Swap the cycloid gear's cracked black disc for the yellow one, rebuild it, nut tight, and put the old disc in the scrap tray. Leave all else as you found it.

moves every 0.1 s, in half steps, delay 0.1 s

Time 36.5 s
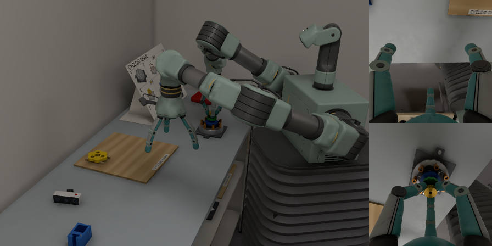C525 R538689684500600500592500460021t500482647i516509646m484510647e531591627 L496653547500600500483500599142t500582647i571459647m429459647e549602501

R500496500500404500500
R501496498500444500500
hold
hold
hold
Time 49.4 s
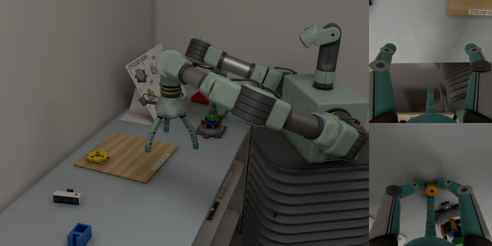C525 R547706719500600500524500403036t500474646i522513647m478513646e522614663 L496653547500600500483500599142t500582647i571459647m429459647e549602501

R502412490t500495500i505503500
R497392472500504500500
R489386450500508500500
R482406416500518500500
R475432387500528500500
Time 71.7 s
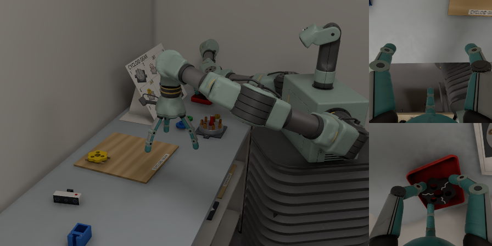C525 R538701771500600500481500598062t500482646i543525647m458525647e541655702 L496653547500600500483500599142t500582647i571459647m429459647e549602500

hold
R503512497
hold
hold
hold
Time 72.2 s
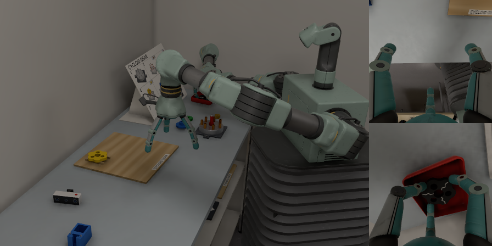C525 R538706771500600500481500598062t500482646i543525647m458525647e542659702 L496653547500600500483500599142t500582647i571459647m429459647e549602500

Rt500497499i502501500m498501500
Ri504502500m496502500
Rt500497499i505503500m495503500
Rt500496499m497502500
Rt500495501i501501500m501500500
Ri498499500m502499500
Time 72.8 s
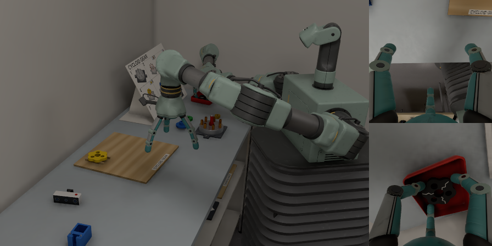C525 R538706771500600500481500598071t500478645i548527647m453528647e542659702 L496653547500600500483500599142t500582647i571459647m429459647e549602500

Ri495498500
Ri496498500
Ri498499500
Ri501500500
hold
hold
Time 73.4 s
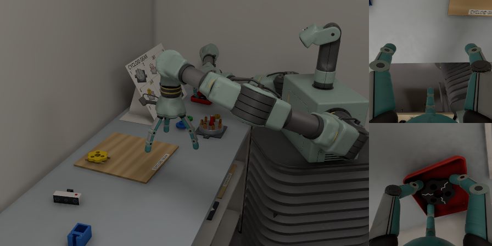C525 R538706771500600500481500598070t500474646i544526647m455527647e542659702 L496653547500600500483500599142t500582647i571459647m429459647e549602501

R503480499
R501462498
R501436498
R502416496
R499392487t500499500
R495376472500502500500
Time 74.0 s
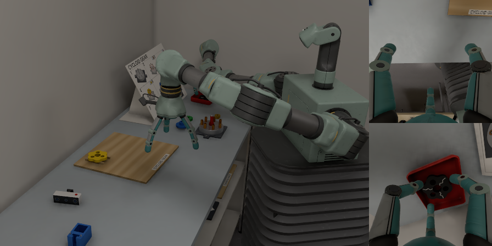C525 R538699771500600500481500598071t500474646i545526647m455527647e541654702 L496653547500600500483500599142t500582647i571459647m429459647e549602500

R484378443500504500500
R472392414500506500500
R461424385500506500500m500499500
R454452366500508500500
R451476357498508499500
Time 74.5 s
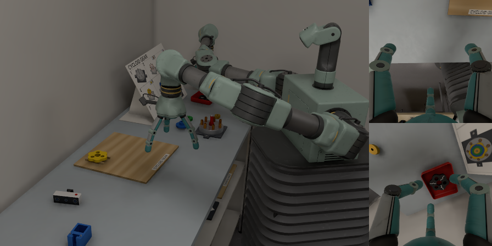C525 R534679760500600501483499599071t500474646i545526647m455527647e532640693 L496653547500600500483500599142t500582647i571459647m429459647e549602500

R449488351498508499500
R449496351498508499500
R450498349498508499500
R450500349498508499500
R447498351498508499500e471510352
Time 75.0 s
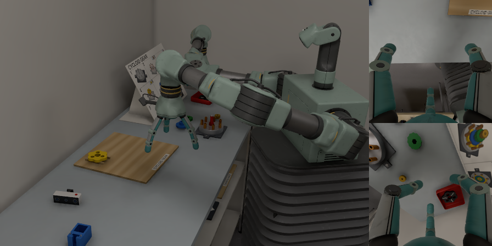C525 R524676734500600501488499599071t500474646i545526647m455526647e519639667 L496653547500600500483500599142t500582647i571459647m429459647e549602501

R447498351498508499500e480508356
R449498351498508499500
R450496354498508499500
R452496359500508500500e505502365
R457496374500508500500e508500381
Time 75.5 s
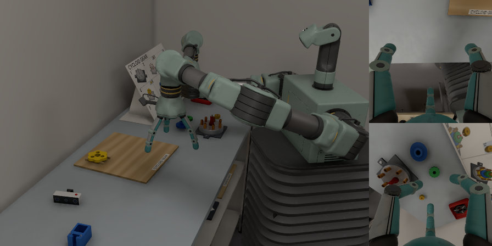C525 R515676708500600501493499600071t500474646i545526647m455526647e515641640 L496653547500600500483500599142t500582647i571459647m429459647e549602501

R464498393e512498398
R474500419497506501500e511508429
R483504444497506501500e508512456
Re505512474
R497502486
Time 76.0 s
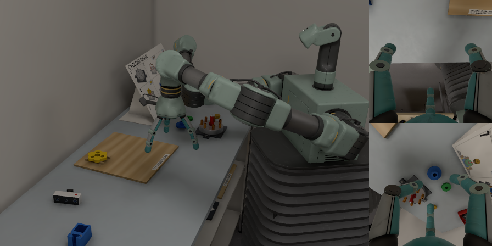C525 R506676686500600500498500600071t500474646i545526647m455526647e517641621 L496653547500600500483500599142t500582647i571459647m429459647e549602501

hold
R502498496500500500500
hold
hold
B500500501
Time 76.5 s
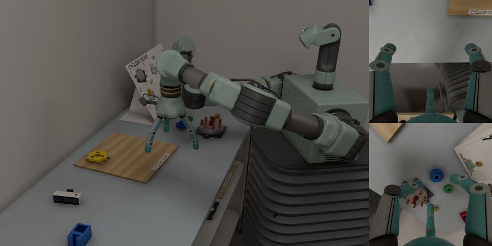C525 R506677684500600500499500600071t500474646i545526647m455526647e518642620 L496653547500600500483500599142t500582647i571459647m429459647e549602501

B503503509
B508509523
B515515540
B520520554
B523525565
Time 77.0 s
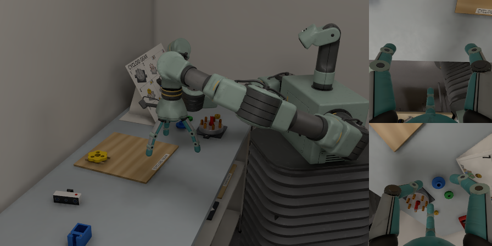C525 R499677675500600499493501600071t500474646i545526647m455526647e514642610 L497652538500600499477501597142t500582647i571459647m429459647e552603493

B525528571
B526528573
B525526571
B521524563
B517519551
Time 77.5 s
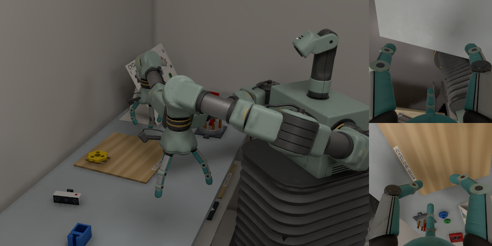C525 R472677624500600500469500595071t500474646i545526647m455526647e503642566 L504653490500600500454500589142t500582647i571459647m429459647e568602462

B513513536
B507507519
hold
hold
hold
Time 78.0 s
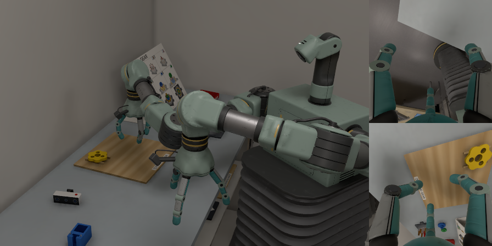C525 R465677599500600500459500591071t500474646i545526647m455526647e501641546 L511653470500600500445500583142t500582647i571459647m429459647e578602449

hold
hold
hold
hold
hold
